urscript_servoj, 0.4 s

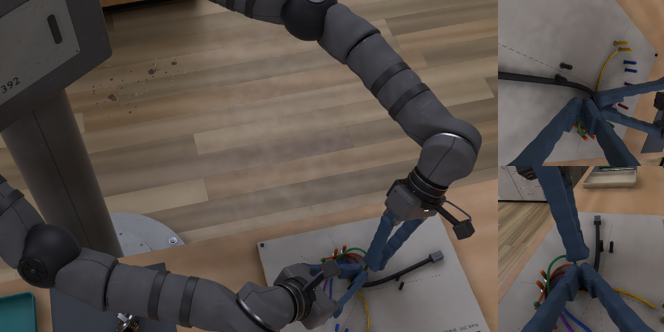R joints 58 -5 -46 41 -113 64 -81, 686 191 26, 15 84 -51, 98 -18 0, 0. L joints 80 30 -89 40 -86 93 -38, 692 233 32, -2 -55 -84, -23 -81 54, 0. Camera 934 -303 1160, -40 39 -83, 71 71 -1
servoj([1.0071, -0.0955, -0.7942, 0.7195, -1.9663, 1.1207, -1.4176]) # right
rq_move(255) # right
servoj([1.3990, 0.5200, -1.5551, 0.6936, -1.5094, 1.6280, -0.6625]) # left
rq_move(255) # left

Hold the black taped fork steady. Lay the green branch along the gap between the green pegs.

servoj([1.0064, -0.0980, -0.7944, 0.7109, -1.9658, 1.1205, -1.4216]) # right
rq_move(254) # right
servoj([1.4112, 0.5341, -1.5629, 0.7544, -1.5452, 1.5775, -0.9377]) # left
